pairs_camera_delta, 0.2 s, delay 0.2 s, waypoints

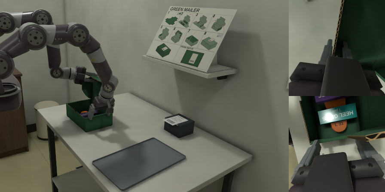R -235 97 1319, -34 69 64, 79 -16 59, 93. L -272 -104 1448, 89 12 44, -23 95 19, 25. Base. Camera 632, 5 -94 -33

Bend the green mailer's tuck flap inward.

R: position x=-2 y=+12 z=+4 rotation rx=-0.8 ry=+0.5 rz=-0.3 grip=+1 | L: position x=+12 y=-3 z=+8 rotation rx=-10.1 ry=-7.0 rz=+12.6 grip=+18 | base forward=+0 left=+0 turn_left=+0.0
